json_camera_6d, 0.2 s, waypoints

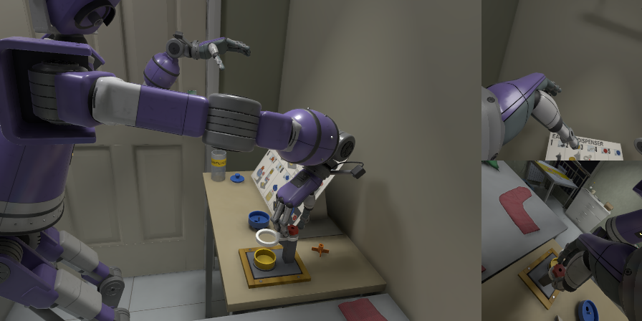R 124 160 699, -6 91 41, -87 15 -47, 36, tips 15 21 125, 24 72 125, 6 72 125, -10 40 66. L -21 -353 1003, 68 65 -35, -73 63 -25, 96, tips 15 12 123, 21 -106 124, 4 -106 125, -13 -107 122. Base. Camera 532, 6 -91 -40
{"right": {"position": [0.124, 0.160, 0.699], "rotation": [0.488, 0.382, -0.785, -0.871, 0.155, -0.467], "gripper": 0.036, "thumb": [0.015, 0.021, 0.125], "index": [0.024, 0.072, 0.125], "middle": [0.006, 0.072, 0.125], "ring": [-0.010, 0.040, 0.066]}, "left": {"position": [-0.021, -0.353, 1.003], "rotation": [-0.058, -0.424, -0.904, -0.734, 0.631, -0.250], "gripper": 0.096, "thumb": [0.015, 0.012, 0.123], "index": [0.021, -0.106, 0.124], "middle": [0.004, -0.106, 0.125], "ring": [-0.013, -0.107, 0.122]}, "base": [0.000, 0.000, 0.000]}

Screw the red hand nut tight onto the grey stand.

{"right": {"position": [0.125, 0.160, 0.698], "rotation": [0.845, 0.254, -0.470, -0.532, 0.313, -0.787], "gripper": 0.037, "thumb": [0.015, 0.021, 0.125], "index": [0.024, 0.072, 0.125], "middle": [0.006, 0.072, 0.125], "ring": [-0.010, 0.041, 0.065]}, "left": {"position": [-0.021, -0.352, 1.002], "rotation": [-0.060, -0.423, -0.904, -0.733, 0.633, -0.248], "gripper": 0.096, "thumb": [0.015, 0.012, 0.123], "index": [0.021, -0.106, 0.124], "middle": [0.004, -0.106, 0.125], "ring": [-0.013, -0.107, 0.122]}, "base": [0.000, 0.000, 0.000]}
